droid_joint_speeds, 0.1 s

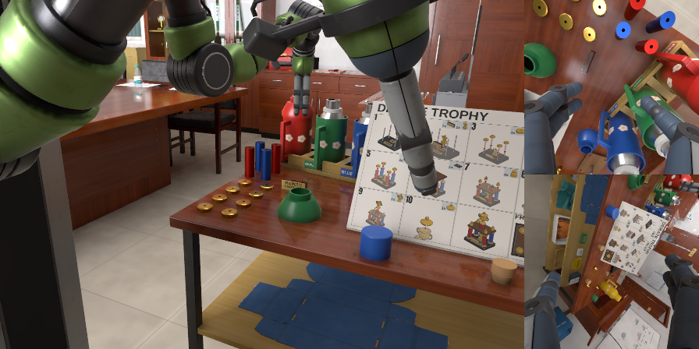R joints 5 -1 136 12 -112 -90, 459 -124 357, 25 76 -60, -28 65 70, 126, tips 0 -75 146, 12 74 147, -12 74 147. L joints 59 9 105 -24 -81 -145, 290 656 220, 0 0 -100, -13 99 0, 73, tips 0 46 146, 12 -44 147, -12 -45 147. Torso joints 723. Base. Camera 420 -489 405, -19 93 -32, 98 21 1

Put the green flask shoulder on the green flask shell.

[0.00, 0.00, 0.00, 0.00, 0.00, 0.00, 0.00, 0.000, 0.000, 0.000, 0.000, 0.000, 0.000, 0.000, 0.000, 0.000, -0.37, -0.50, 0.28, -0.11, 0.16, 0.23, 0.42, 0.000, 0.000, 0.000, 0.000, 0.000, 0.000, 0.000, 0.000, 0.000, 0.000, 0.000, 0.000, 0.00]
